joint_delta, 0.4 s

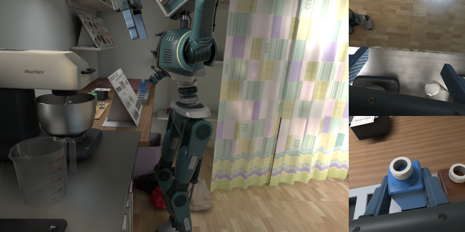R joints 106 146 -122 71 -23 46 -100, 62 -729 956, 83 -25 -50, -29 -96 1, 43. L joints -13 141 6 76 -48 107 -30, 363 483 1326, -29 13 -95, 42 91 0, 110. Torso joints 495. Base. Camera 531 1241 1321, -34 -89 -30, -94 34 5

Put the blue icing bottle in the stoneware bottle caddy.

R517499488487497502490490 B500500500
